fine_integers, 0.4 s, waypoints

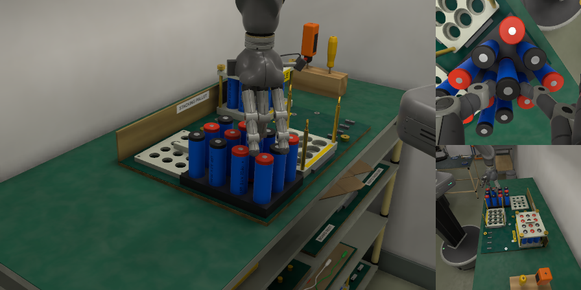R 416 280 166, -3 1 -100, -94 33 3, 30, tips 0 -29 175, 30 110 169, 0 25 177, -30 110 169. Base. Camera -393 843 623, 77 -45 -45, -50 -87 2
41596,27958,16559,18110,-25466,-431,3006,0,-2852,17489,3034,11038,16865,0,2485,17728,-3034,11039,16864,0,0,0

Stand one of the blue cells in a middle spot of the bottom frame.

41936,27288,25178,17445,-25957,-436,1558,0,-189,16376,3034,10873,17022,0,-1477,15719,-3034,10874,17021,-22,0,2
